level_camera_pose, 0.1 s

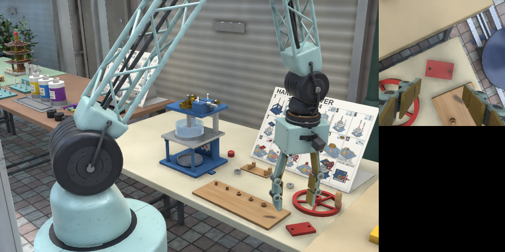R 284 600 1003, -2 100 2, -97 -1 -23, 90. Base. Camera 686, -1 35 94, 100 3 0
R571650501498600502403499477090 B500500500

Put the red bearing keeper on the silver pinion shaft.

R575654496500600500402500478090
